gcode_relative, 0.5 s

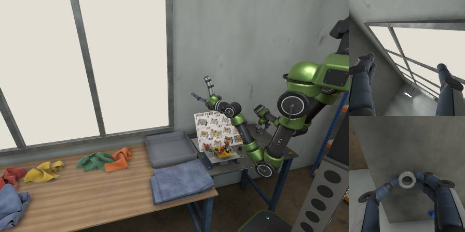R 507 -408 17, 1 3 -100, 34 94 3, 31, tips 0 -25 145, 12 23 146, -12 23 146. L 561 325 571, 77 16 62, 60 13 -79, 126, tips 0 75 145, 12 -74 147, -12 -74 147. Base. Camera -218 1068 924, 72 -52 -45, -58 -81 -1

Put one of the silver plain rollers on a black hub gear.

T1 G91 G1 X-4.3 Y15.3 Z34.7 A-0.3 B-0.6 C-3.0 S15.5
T1 M100 (thumb) 0.0 1.1 -0.7
T1 M100 (index) 0.0 -1.2 -0.4
T1 M100 (middle) 0.0 -1.3 -0.4
T2 G91 G1 X0.3 Y-0.2 Z-0.1
